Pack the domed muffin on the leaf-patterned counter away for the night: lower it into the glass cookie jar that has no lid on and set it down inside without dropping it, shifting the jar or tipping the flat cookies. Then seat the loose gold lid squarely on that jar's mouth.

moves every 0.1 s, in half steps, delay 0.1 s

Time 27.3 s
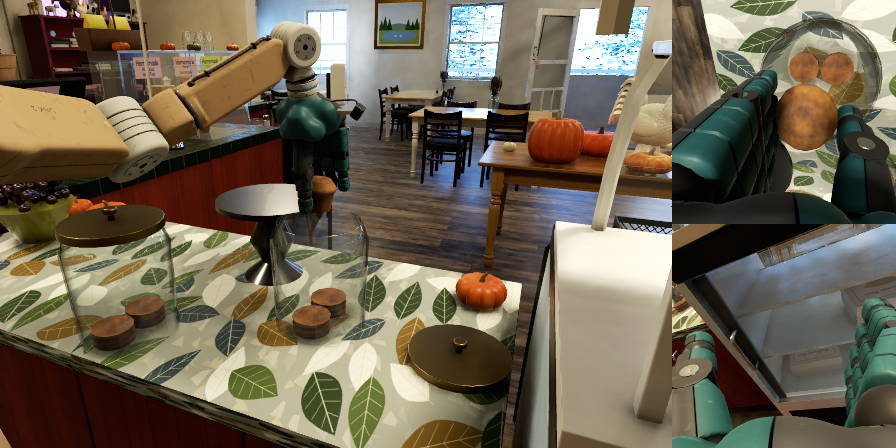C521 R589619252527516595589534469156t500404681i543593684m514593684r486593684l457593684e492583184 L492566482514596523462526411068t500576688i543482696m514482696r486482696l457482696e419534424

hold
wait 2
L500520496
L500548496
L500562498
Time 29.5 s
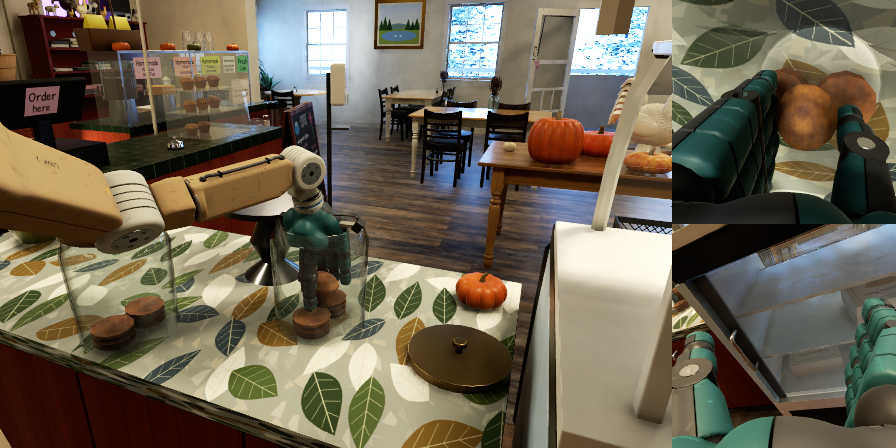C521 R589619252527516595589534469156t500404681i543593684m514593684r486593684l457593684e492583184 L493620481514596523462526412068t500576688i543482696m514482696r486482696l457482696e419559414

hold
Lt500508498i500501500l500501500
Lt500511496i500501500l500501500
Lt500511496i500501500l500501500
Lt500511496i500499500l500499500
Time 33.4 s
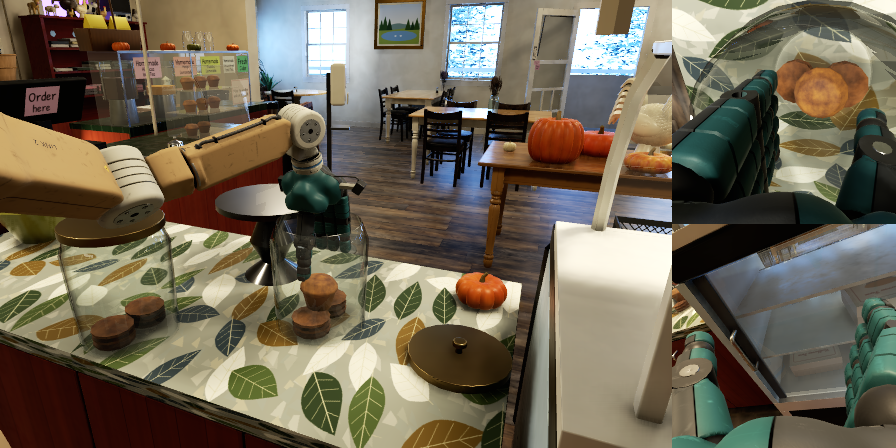C521 R589619252527516595589534469156t500404681i543593684m514593684r486593684l457593684e492583184 L493599483514596523462527412090t500599679i543482696m514482696r486482696l457482696e418550419

L498406498
L498404498
L498406498
L498424496
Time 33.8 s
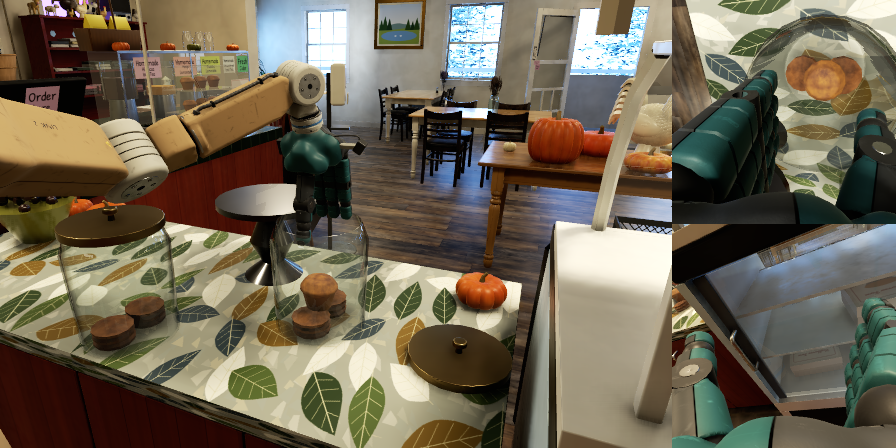C521 R589619252527516595589534469156t500404681i543593684m514593684r486593684l457593684e492583184 L493579483514596523462527412090t500599679i543482696m514482696r486482696l457482696e419540422

L498446496
L498470498
L496488498
hold
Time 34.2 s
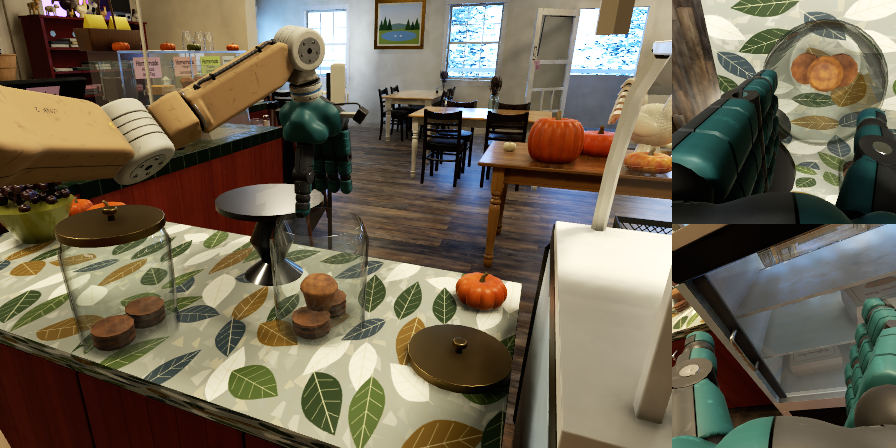C521 R589619252527516595589534469156t500404681i543593684m514593684r486593684l457593684e492583184 L493567483514596523461526412090t500599679i543482696m514482696r486482696l457482696e422535423

hold
Lt500502498
Lt500499500
Lt500477508
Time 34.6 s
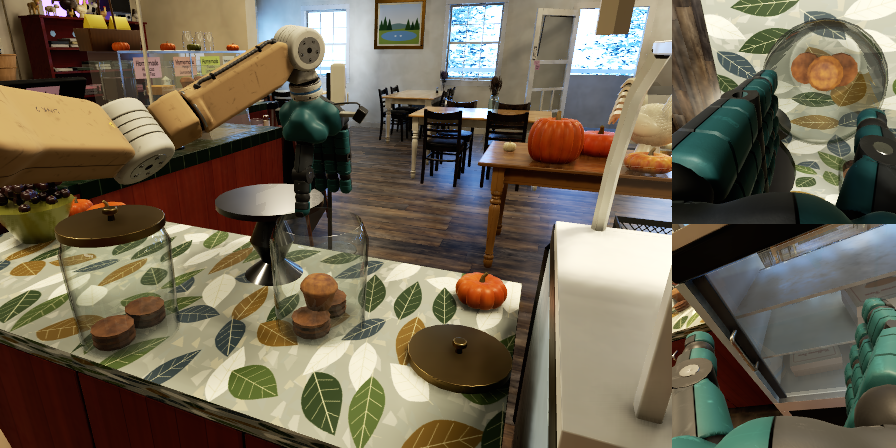C521 R589619252527516595589534469156t500404681i543593684m514593684r486593684l457593684e492583184 L493567483514596523461526412091t500599679i543482696m514482696r486482696l457482696e421535423

Lt500474509
Lt500474508
L498496496t500473506
Lt500473504
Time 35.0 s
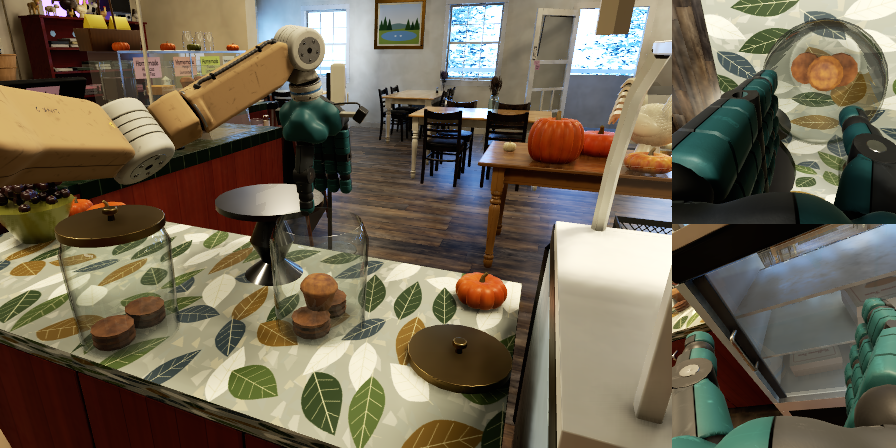C521 R589619252527516595589534469156t500404681i543593684m514593684r486593684l457593684e492583184 L493567483514596523461526412069t500577686i543482696m514482696r486482696l457482696e421535423

Lt500473503
Lt500473501
Lt500473499
Lt500473498
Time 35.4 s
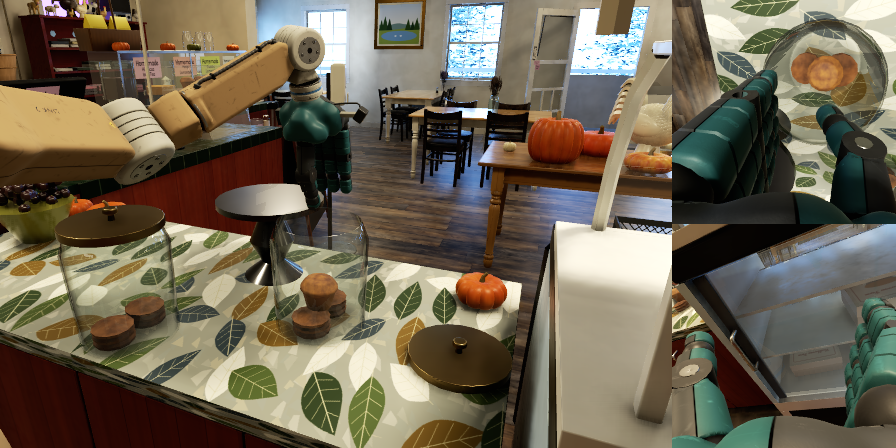C521 R589619252527516595589534469156t500404681i543593684m514593684r486593684l457593684e492583184 L493567483514596523461526412041t500549690i543482696m514482696r486482696l457482696e421535423

Lt500474496
Lt500474494
Lt500477493
Lt500481493
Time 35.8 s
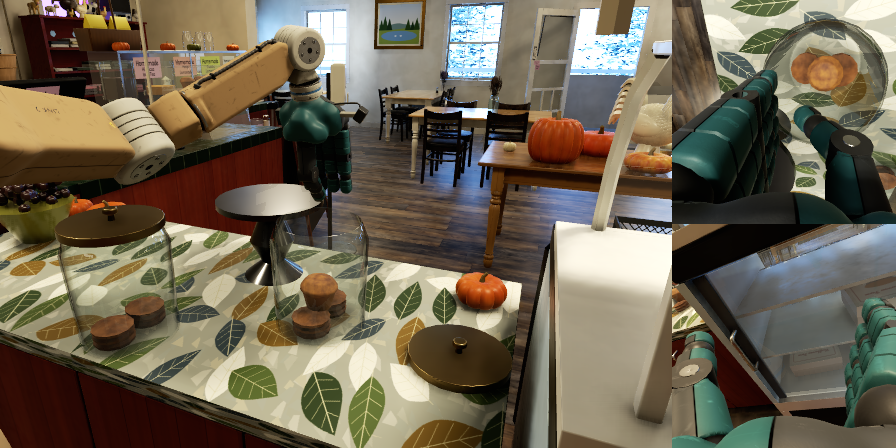C521 R589619252527516595589534469156t500404681i543593684m514593684r486593684l457593684e492583184 L493567483514596523461526412014t500522686i543482696m514482696r486482696l457482696e422535423

L496494496t500485493
Lt500488493
Lt500490493
Lt500492493
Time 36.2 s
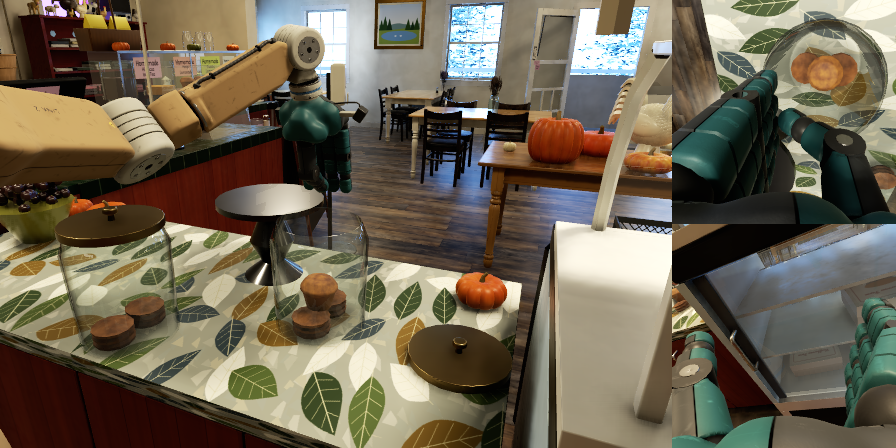C521 R589619252527516595589534469156t500404681i543593684m514593684r486593684l457593684e492583184 L493567483514596523461526412000t500506679i543482696m514482696r486482696l457482696e421534423

Lt500493493
L510498490500502500500
L534500478502508500500
L560502466502516500500
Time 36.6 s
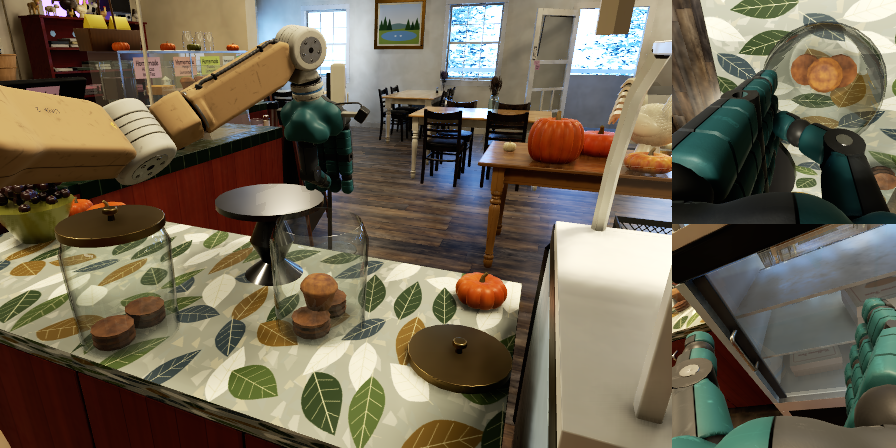C521 R589619252527516595589534469156t500404681i543593684m514593684r486593684l457593684e492583184 L495567482514596523460526412000t500499673i543482696m514482696r486482696l457482696e422535423

L580506456502522498500
L588514450504524498500t500498499
L588522450504526498500
L582532452504528498500
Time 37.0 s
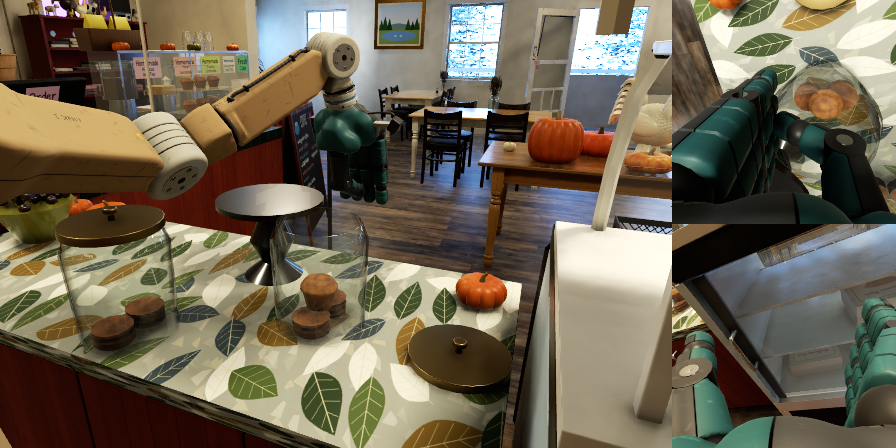C521 R589619253527516595589534469156t500404681i543593684m514593684r486593684l457593684e492583184 L513571473518596522446528421000t500499672i543482696m514482696r486482696l457482696e435539419

L576544452504528496500
L570552450504528494500
L566558450504526494500
L562564452504524494500
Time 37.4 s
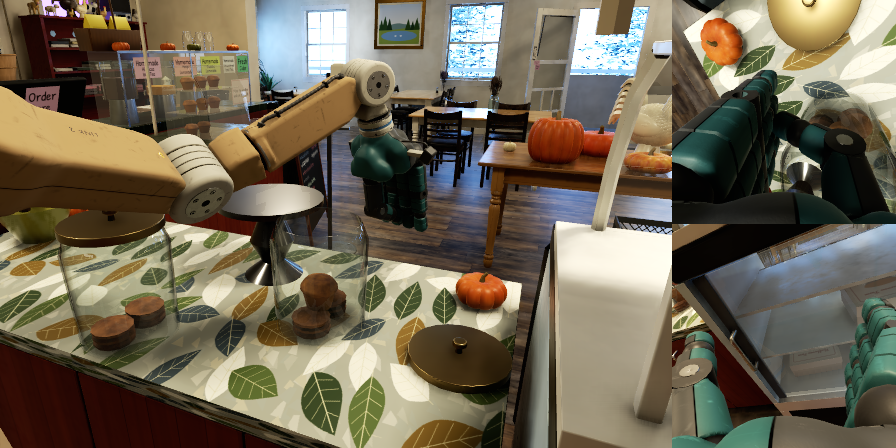C521 R589619252527516595589534469156t500404681i543593684m514593684r486593684l457593684e491583184 L531581463525595519431532435000t500499672i543482696m514482696r486482696l457482696e445546412

L558568450504524494500
L554568450504522496500
L554570450504518496500
L554572448504518494500
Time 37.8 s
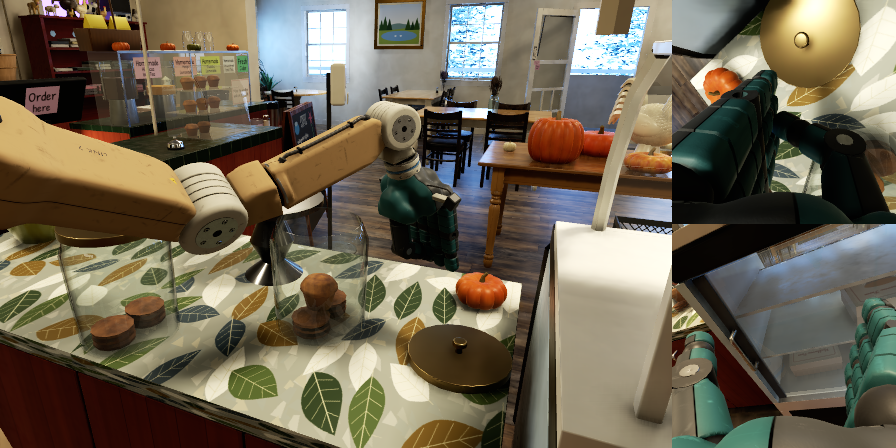C521 R589619252527516595589534469156t500404681i543593684m514593684r486593684l457593684e491583184 L545597452531594517422535449000t500499672i543482696m514482696r486482696l457482696e452554404

L552570450506518494500
L550572452506516494500
L548570452506514494500
L542562456504514496500
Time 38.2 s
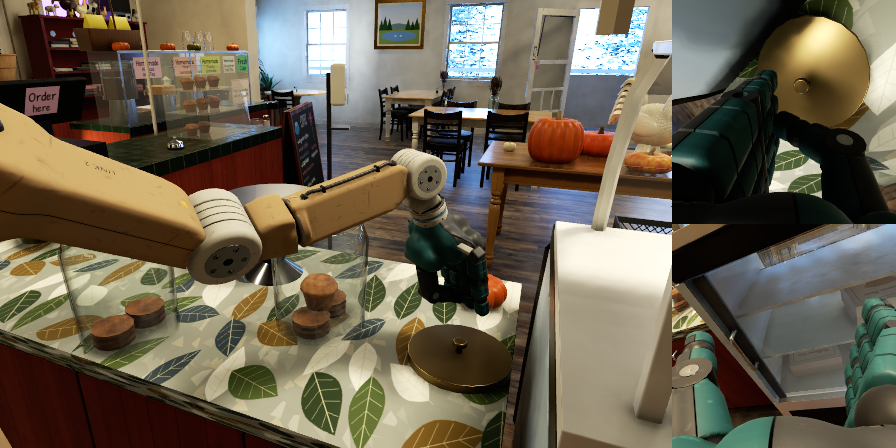C521 R589619252527516595589534469156t500404681i543593684m514593684r486593684l457593684e491583184 L557614441536592516417540460000t500499672i543482696m514482696r486482696l457482696e458561395

L532544468504510496500
L516524482
L502506494500502498500
L496498500
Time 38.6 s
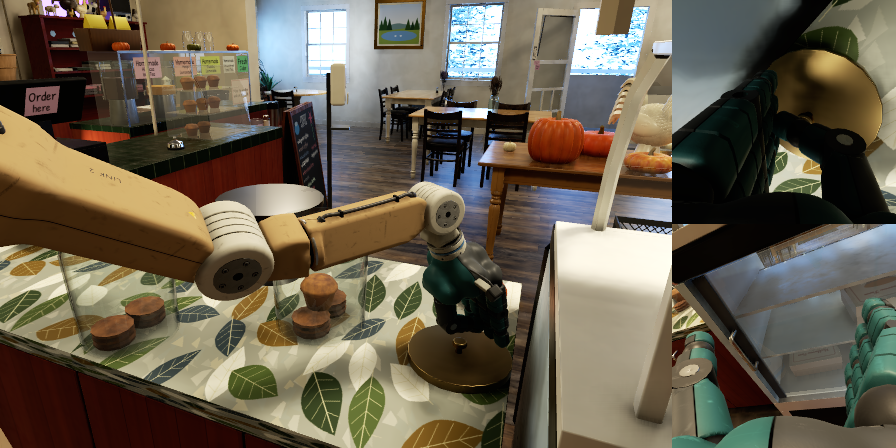C521 R589619252527516595589534469156t500404681i543593684m514593684r486593684l457593684e491583184 L564623435539591515415542467000t500499672i543482696m514482696r486482696l457482696e463563388

hold
hold
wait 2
L494496504
hold
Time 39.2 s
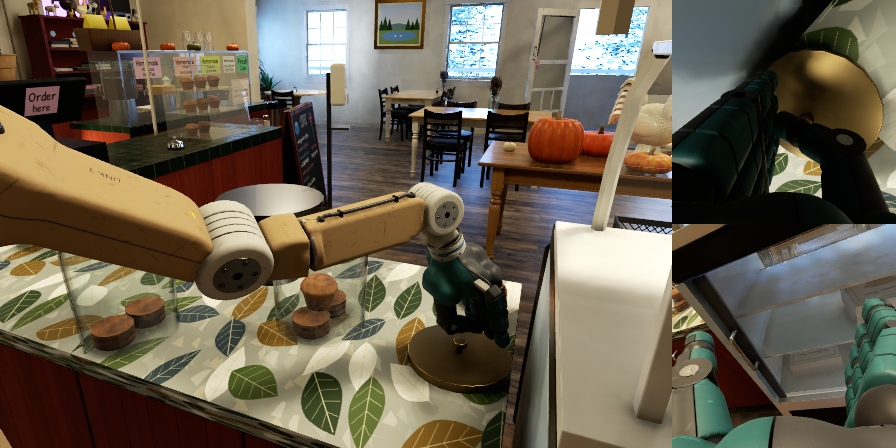C521 R589619252527516595589534469156t500404681i543593684m514593684r486593684l457593684e491583184 L564623435539591515415542467000t500499672i543482696m514482696r486482696l457482696e463563388

L494496502
hold
hold
L494514500
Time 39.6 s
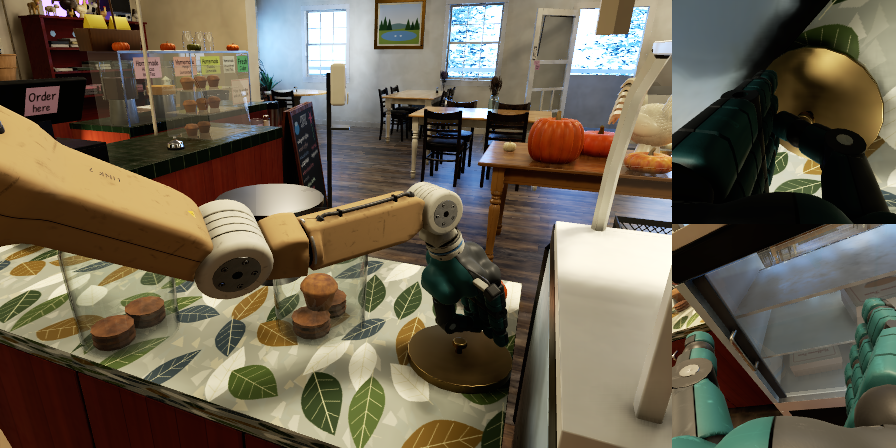C521 R589619252527516595589534469156t500404681i543593684m514593684r486593684l457593684e491583184 L564623435539591515415542467000t500499672i543482696m514482696r486482696l457482696e463563388

L494532502
L494544502
L496542502
L494532500
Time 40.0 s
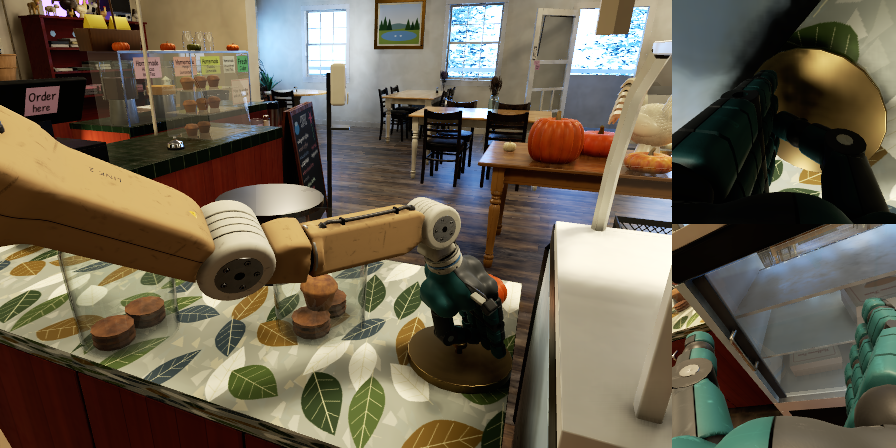C521 R589619252527516595589534469156t500404681i543593684m514593684r486593684l457593684e491583184 L564631436539591515415542467000t500499672i543482696m514482696r486482696l457482696e464563387

L494520498
L494508498
hold
hold
